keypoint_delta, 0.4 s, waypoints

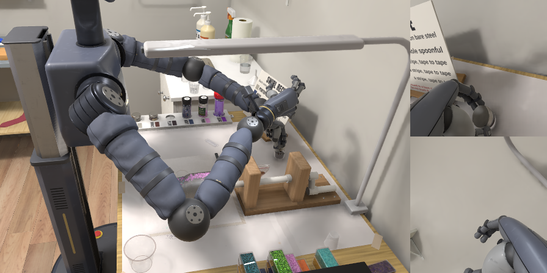R 254 447 970, 12 -2 99, 92 -37 -12, 55, tips 15 12 124, 24 82 126, 6 82 126, -10 40 66, -22 39 60. L 314 765 1082, 22 95 -21, -49 -8 -87, 34, tips 15 -21 124, 24 -70 125, 7 -70 125, -10 -43 56, -22 -42 51. Base. Camera 811, 2 56 83, 100 -3 0

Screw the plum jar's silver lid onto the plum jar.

R500500500496502500504498499t500499500i500500500m500500500l500500500 L516500485484511535469505510t501484496i499508498m500508498r500500500l501500500 B500500500
